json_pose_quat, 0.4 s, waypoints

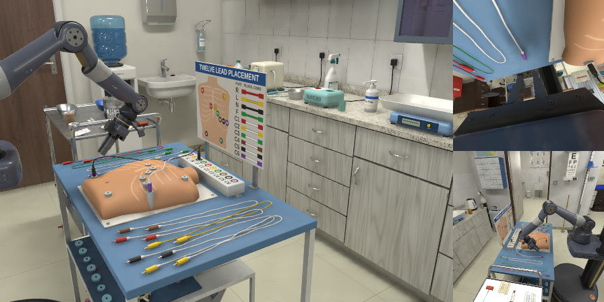R 459 111 96, -66 1 -75, 0 -100 -1, 21. Base. Camera 103 -1300 563, 51 79 -32, 84 -55 -1
{"arm": {"position": [0.459, 0.111, 0.096], "rotation": [0.004, -0.936, -0.004, 0.353], "gripper": 0.021}, "base": [0.000, 0.000, 0.000]}

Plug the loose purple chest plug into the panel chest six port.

{"arm": {"position": [0.458, 0.122, 0.058], "rotation": [-0.006, -0.914, -0.013, 0.406]}}
